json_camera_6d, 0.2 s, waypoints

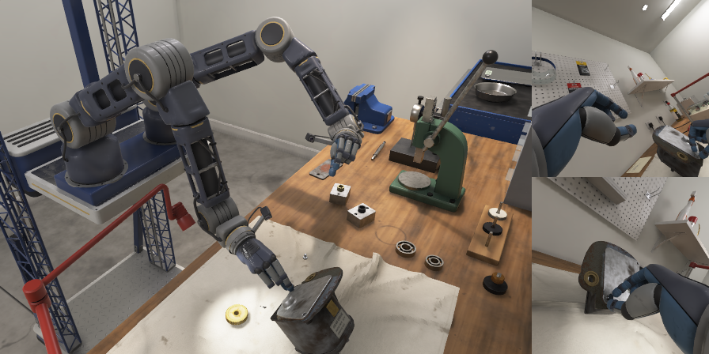R 42 213 821, 62 78 8, 19 -6 -98, 0, tips 11 31 104, 14 49 104, 5 38 53, -8 35 48. L 149 -19 905, -33 81 -49, -14 47 87, 6, tips 13 -26 104, 13 -53 105, 5 -36 62, -8 -34 55. Camera 704, -1 -84 -54
{"right": {"position": [0.042, 0.213, 0.821], "rotation": [0.759, -0.625, 0.184, 0.191, -0.056, -0.980], "gripper": 0.000, "thumb": [0.011, 0.031, 0.104], "index": [0.014, 0.049, 0.104], "middle": [0.005, 0.038, 0.053], "ring": [-0.008, 0.035, 0.048]}, "left": {"position": [0.149, -0.019, 0.905], "rotation": [-0.931, -0.362, 0.040, -0.144, 0.469, 0.871], "gripper": 0.006, "thumb": [0.013, -0.026, 0.104], "index": [0.013, -0.053, 0.105], "middle": [0.005, -0.036, 0.062], "ring": [-0.008, -0.034, 0.055]}}

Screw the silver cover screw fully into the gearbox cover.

{"right": {"position": [0.043, 0.212, 0.822], "rotation": [0.744, -0.626, 0.235, 0.232, -0.087, -0.969], "gripper": 0.000, "thumb": [0.012, 0.033, 0.103], "index": [0.014, 0.050, 0.104], "middle": [0.005, 0.038, 0.053], "ring": [-0.008, 0.035, 0.048]}, "left": {"position": [0.149, -0.019, 0.905], "rotation": [-0.931, -0.362, 0.041, -0.144, 0.469, 0.871], "gripper": 0.007, "thumb": [0.013, -0.026, 0.104], "index": [0.013, -0.053, 0.105], "middle": [0.005, -0.036, 0.062], "ring": [-0.008, -0.034, 0.055]}}
